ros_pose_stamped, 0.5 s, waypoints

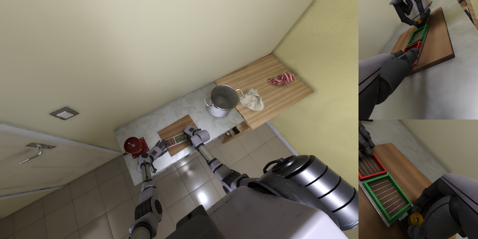R 373 -215 47, -1 1 -100, 98 22 -1, 17, tips 14 30 124, 22 63 125, 5 63 125, -12 43 56, -28 40 51. L 373 46 -8, 7 -14 -99, -38 91 -15, 29, tips 55 -104 74, 30 -143 97, 5 -153 102, -20 -144 97, -44 -120 89. Base. Head -32 69. Camera 207 -30 1006, 31 -19 -93, -53 -85 0
right_pose: {position: {x: 0.3733, y: -0.2150, z: 0.0470}, orientation: {x: -0.624, y: -0.781, z: 0.001, w: 0.006}}
right_gripper: {position: 0.0173}
right_thumb: {thumb_x: 0.0139, thumb_y: 0.0305, thumb_z: 0.1242}
right_index: {index_x: 0.0219, index_y: 0.0629, index_z: 0.1250}
right_middle: {middle_x: 0.0050, middle_y: 0.0626, middle_z: 0.1254}
right_ring: {ring_x: -0.0118, ring_y: 0.0432, ring_z: 0.0555}
right_little: {little_x: -0.0277, little_y: 0.0400, little_z: 0.0505}
left_pose: {position: {x: 0.3731, y: 0.0460, z: -0.0081}, orientation: {x: -0.195, y: 0.978, z: -0.074, w: 0.021}}
left_gripper: {position: 0.0291}
left_thumb: {thumb_x: 0.0551, thumb_y: -0.1039, thumb_z: 0.0745}
left_index: {index_x: 0.0303, index_y: -0.1428, index_z: 0.0968}
left_middle: {middle_x: 0.0050, middle_y: -0.1532, middle_z: 0.1020}
left_ring: {ring_x: -0.0201, ring_y: -0.1444, ring_z: 0.0974}
left_little: {little_x: -0.0437, little_y: -0.1195, little_z: 0.0887}
base: {forward: 0.0000, left: 0.0000, turn_left: 0.000}
head: {pan: -0.557, tilt: 1.201}

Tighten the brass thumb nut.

right_pose: {position: {x: 0.3742, y: -0.2142, z: 0.0471}, orientation: {x: -0.823, y: -0.568, z: -0.001, w: 0.000}}
right_gripper: {position: 0.0039}
right_thumb: {thumb_x: 0.0140, thumb_y: 0.0315, thumb_z: 0.1242}
right_index: {index_x: 0.0219, index_y: 0.0620, index_z: 0.1250}
right_middle: {middle_x: 0.0050, middle_y: 0.0616, middle_z: 0.1254}
right_ring: {ring_x: -0.0116, ring_y: 0.0433, ring_z: 0.0556}
right_little: {little_x: -0.0275, little_y: 0.0401, little_z: 0.0504}
left_pose: {position: {x: 0.3692, y: 0.0491, z: -0.0152}, orientation: {x: -0.196, y: 0.979, z: -0.048, w: 0.010}}
left_gripper: {position: 0.0140}
left_thumb: {thumb_x: 0.0552, thumb_y: -0.1039, thumb_z: 0.0744}
left_index: {index_x: 0.0303, index_y: -0.1436, index_z: 0.0960}
left_middle: {middle_x: 0.0040, middle_y: -0.1323, middle_z: 0.1200}
left_ring: {ring_x: -0.0205, ring_y: -0.1444, ring_z: 0.0974}
left_little: {little_x: -0.0445, little_y: -0.1219, little_z: 0.0854}
base: {forward: 0.0001, left: 0.0001, turn_left: 0.000}
